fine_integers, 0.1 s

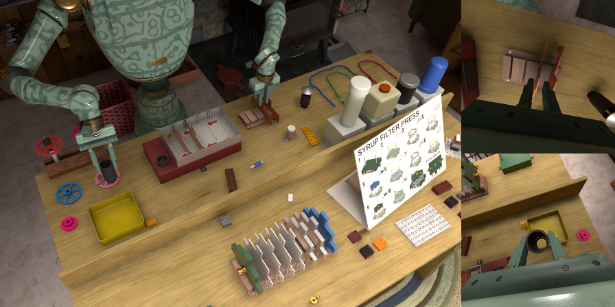R 522 -344 214, 59 -7 -80, -9 -100 2, 39. L 391 302 84, -1 0 -100, 0 100 0, 19. Base. Camera 1328 -373 1185, -54 31 -78, 48 87 1
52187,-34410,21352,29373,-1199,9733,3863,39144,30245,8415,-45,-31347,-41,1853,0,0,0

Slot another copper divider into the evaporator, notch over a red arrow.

52177,-34418,21357,29361,-1199,9742,2876,39155,30213,6232,-48,-31385,-47,1853,-4,0,-1
